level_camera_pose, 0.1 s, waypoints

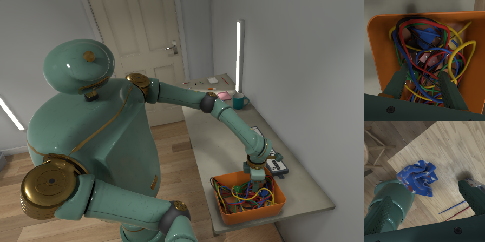R -62 632 22, 0 100 0, -24 0 -97, 110. L 198 734 519, 1 100 1, -12 1 -99, 50. Base. Camera 839, -8 59 80, 99 14 0
R484658255500600500476500403110 L550684380501600501488501401050 B500500500

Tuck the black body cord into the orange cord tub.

L550666380500600501489501401050
